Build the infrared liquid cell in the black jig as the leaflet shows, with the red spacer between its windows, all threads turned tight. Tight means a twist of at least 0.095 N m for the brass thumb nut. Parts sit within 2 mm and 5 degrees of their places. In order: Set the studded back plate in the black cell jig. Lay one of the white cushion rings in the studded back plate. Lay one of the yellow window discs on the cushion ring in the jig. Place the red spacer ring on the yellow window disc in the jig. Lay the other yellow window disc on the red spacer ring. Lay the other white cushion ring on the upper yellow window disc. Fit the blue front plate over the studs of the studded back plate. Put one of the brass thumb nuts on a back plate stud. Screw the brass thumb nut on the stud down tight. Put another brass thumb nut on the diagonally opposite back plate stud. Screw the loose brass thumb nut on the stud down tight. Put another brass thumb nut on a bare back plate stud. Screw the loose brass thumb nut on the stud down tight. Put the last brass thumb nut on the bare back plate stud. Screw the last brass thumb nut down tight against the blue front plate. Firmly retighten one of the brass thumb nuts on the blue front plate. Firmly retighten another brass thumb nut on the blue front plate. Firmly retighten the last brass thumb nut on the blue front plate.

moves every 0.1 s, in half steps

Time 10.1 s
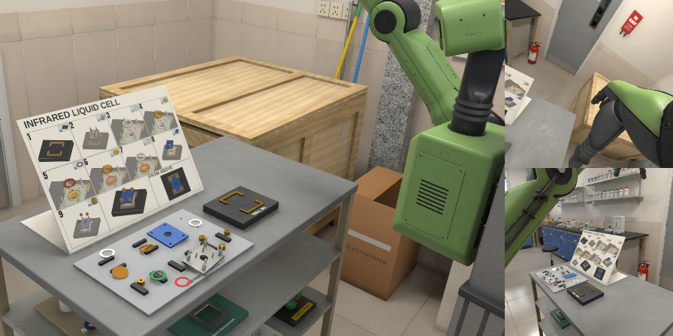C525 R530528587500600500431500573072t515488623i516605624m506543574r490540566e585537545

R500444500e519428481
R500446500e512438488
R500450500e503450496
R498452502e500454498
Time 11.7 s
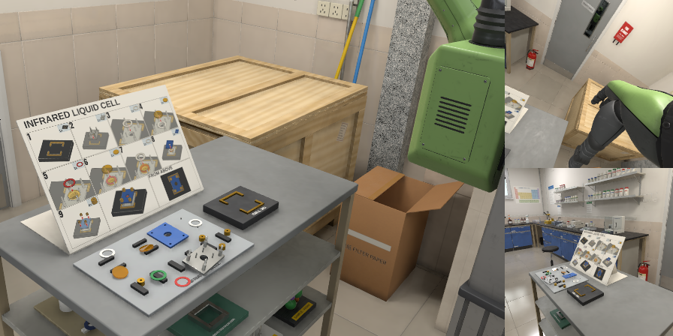C525 R530487587500600501432500573072t515488623i516605624m506543574r490540566e587494543

R500452500e502452498
R500452500e502454498
R500452500e500456500
R500450500e502452498
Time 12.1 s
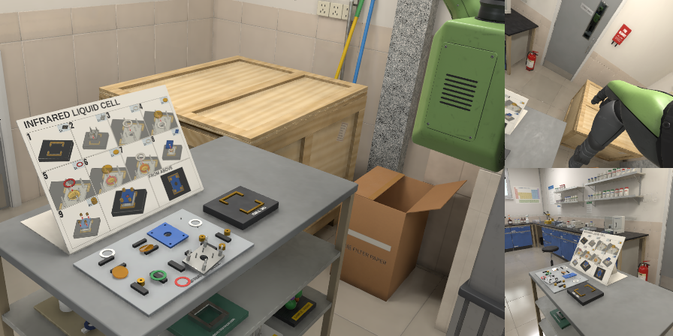C525 R530477587500600501432500573072t515488623i516605624m506543574r490540566e587484543

R498452502e502454498
R500452500e502452498
R500452500e500454498
R500452500e500456500
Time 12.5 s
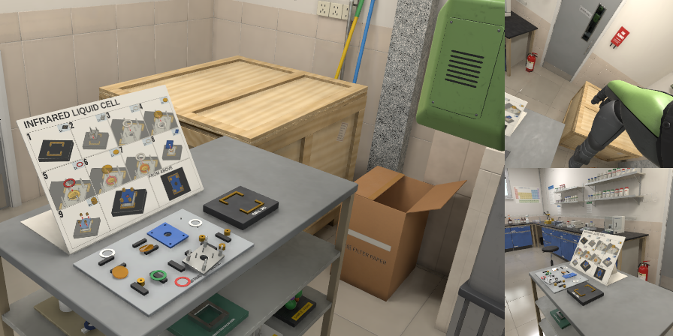C525 R530467587500600501432500573072t515488623i516605624m506543574r490540566e587474543

R498452500e500454500
R498454500e500456500
R498452500e502452498
R500452500e502454498
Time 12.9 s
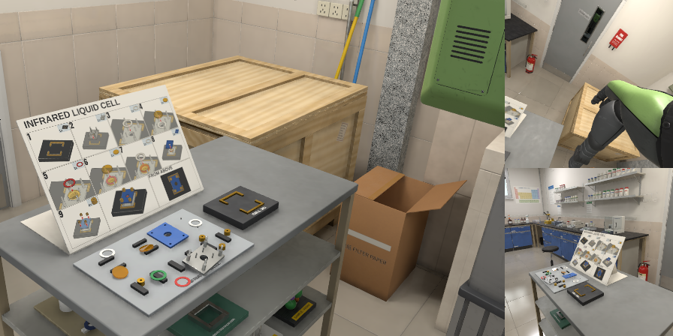C525 R530457587500600501432500573072t515488623i516605624m506543574r490540566e587464543

R500454500e495462505
R500462500e485480518
R498472502e483488517
R498480502e492488509
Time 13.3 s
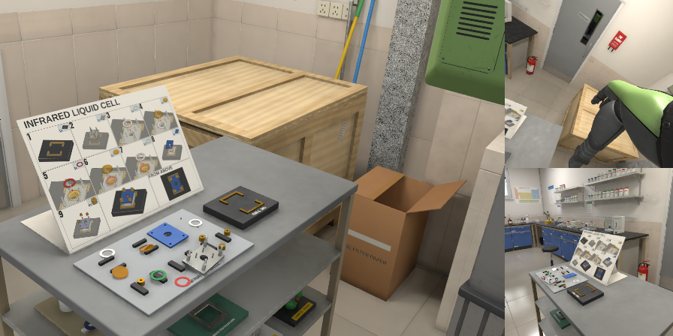C525 R530449587500600500431500573072t515488623i516605624m506543574r490540566e585459546

R500486500e500488502
hold
hold
hold
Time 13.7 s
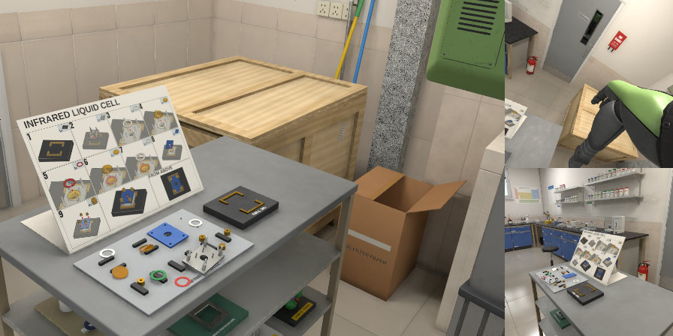C525 R530448587500600500431500573072t515488623i516605624m506543574r490540566e584457546

hold
R498514522502496500500t500502501i500498501
R499532542504494499500t500505501i500496501
R500552563504492499500
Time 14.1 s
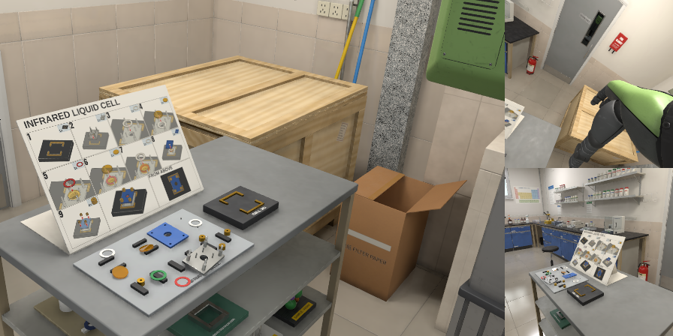C525 R530452593500600502429499571068t515490624i516602625m506543574r490540566e583461550

R502564573506490499500t500506501i500497501
R507578578511490498500t500502501
R512584575512490498500
R517588570513492496500
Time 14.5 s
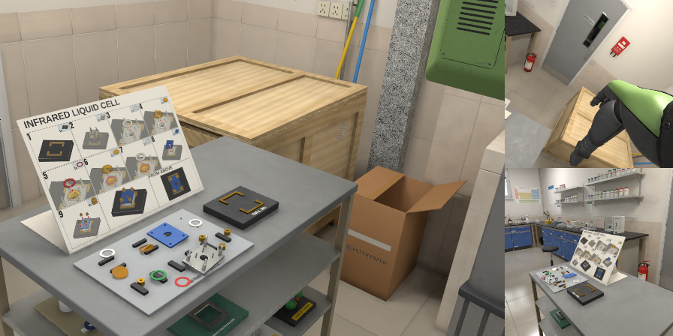C525 R531469609501600510424494565063t515494625i516601625m506543574r490540566e579480562

R522590563513492494500
R527596557515494494500
R532600552515494494500
R537602543515496492500
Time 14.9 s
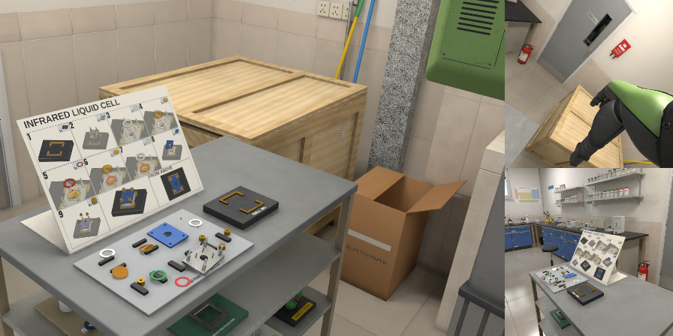C525 R537490621504598521421491561064t515493625i516600626m506543574r490540566e580503571

R543602534514496490500
R547604524514496488500
R550602519514498488500
R551604511512498488500
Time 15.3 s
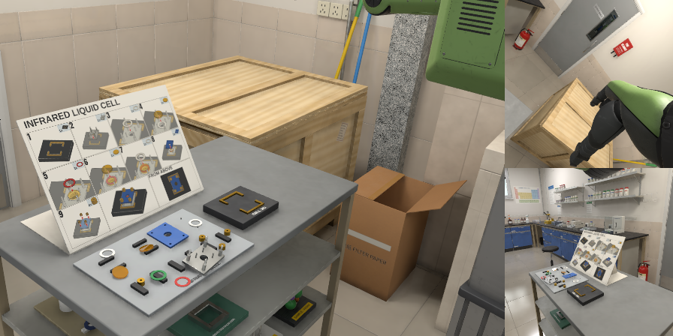C525 R547511626511594531419490558064t515493625i516600626m506543574r490540566e585528574

R554602503511500486500
R557602497511500486500
R560600492511500486500
R563600488511500486500
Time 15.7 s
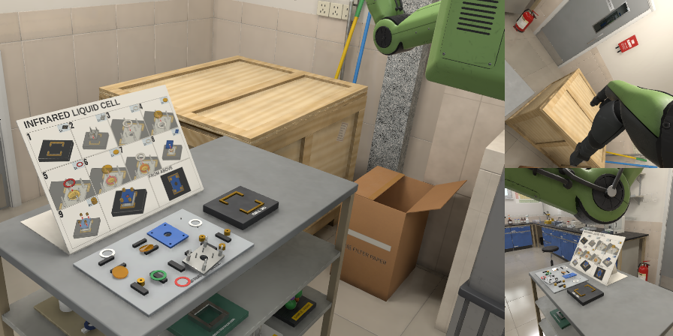C525 R560533626520590539418493557064t515493625i516600626m506543574r490540566e595550573

R563598486513500486500
R565598487513500486500
R565596485513500484500
R567594485513500486500
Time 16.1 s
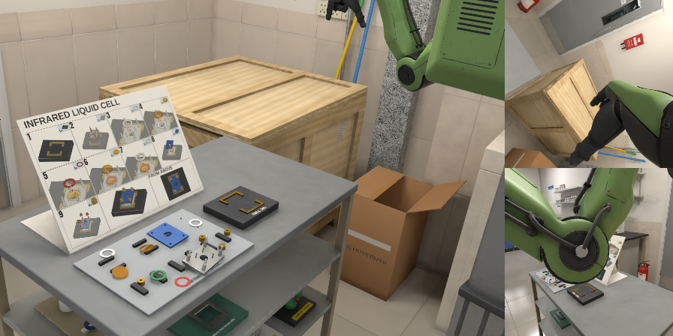C525 R574553623529583548417496556064t515493625i516600626m506543574r490540566e612570566

R567594485513500486500
R569594485513498486500
R569594487513498486500
R568594493512498488500
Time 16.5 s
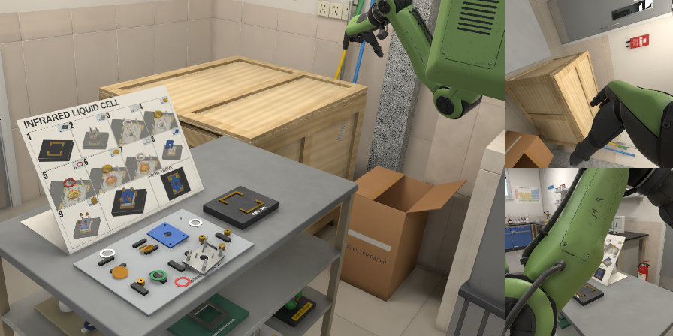C525 R589573621536575556416499555064t515493625i516600626m506543574r490540566e635583556

R569596498512496488500
R569596501510494490500
R568594503508492489500
R570594506506492491500
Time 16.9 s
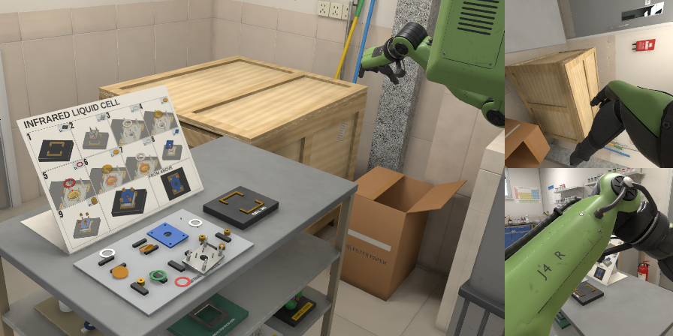C525 R604593621539568563414503551064t515493625i516600626m506543574r490540566e662583547

R572594506503490492500
R574590508501488492500
R578586509499486492500
R582582508497486493500
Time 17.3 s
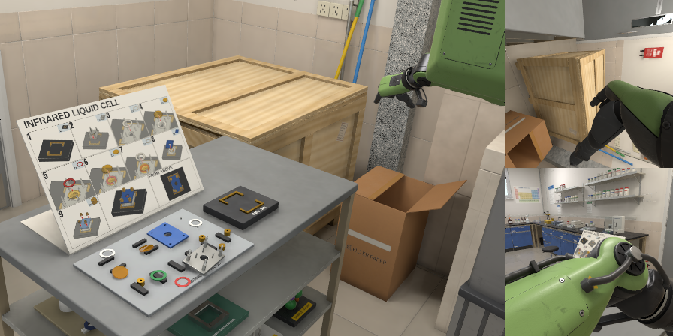C525 R620611624537565566410507543064t515493625i516600626m506543574r490540566e683573543

R586578506495486495500
R592572505493486495500
R596564506493484495500
R600556507491484494500
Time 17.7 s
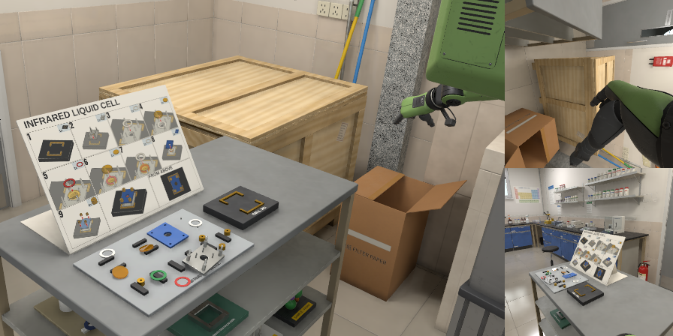C525 R639626625532567567406513532064t515493625i516600626m506543574r490540566e696559544

R603546505489484494500
R597534504489486496500
R586522504489488496500
R570512506490490496500
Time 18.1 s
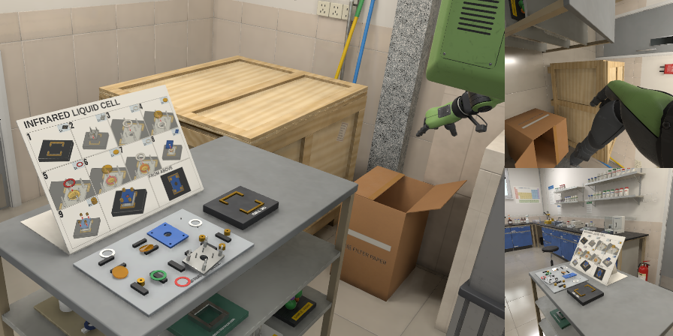C525 R659633626528571564404518522064t515493625i516600626m506543574r490540566e702546548

R554506503492492497500
R530502501494496497500
R510500500
hold
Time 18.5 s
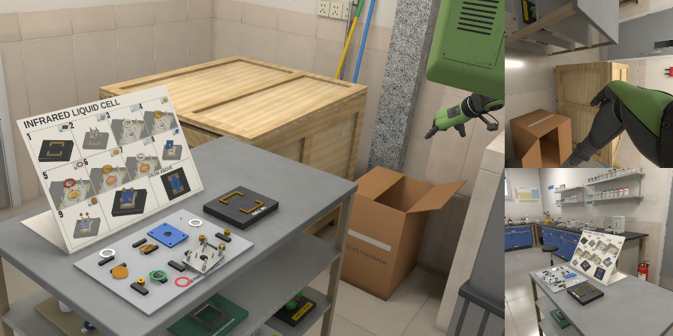C525 R664634627527573563404520518064t515493625i516600626m506543574r490540566e702541551

hold
B500500501
B499500505
B498500512
B497500519
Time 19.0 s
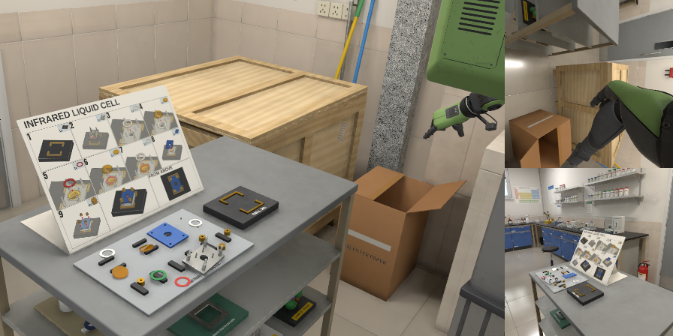C525 R662634627526573563404520517064t515493625i516600626m506543574r490540566e701541552

B496500525
B494500531
R498500500 B493500537
R498498500 B492500542
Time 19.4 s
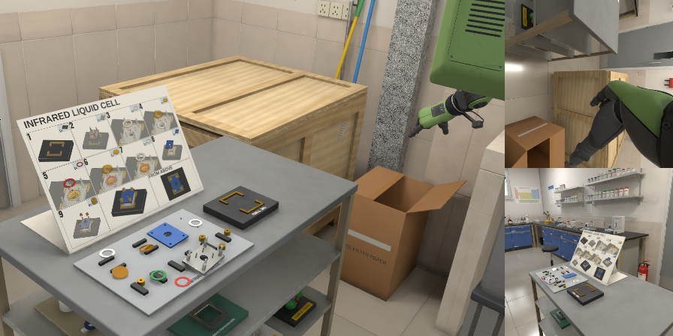C525 R649634629521573565402520509064t515493625i516600626m506543574r490540566e695541557

B492500547
R498500500 B491500553
B490499558
R498500500 B489499563
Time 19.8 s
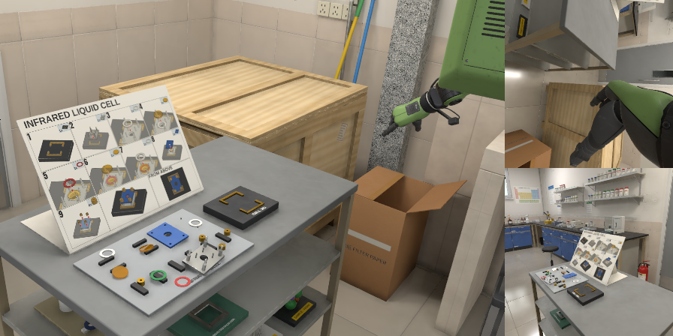C525 R626634630510573568402520494064t515493625i516600626m506543574r490540566e683541566

B488499566
B487499570
B486499574
B486499577
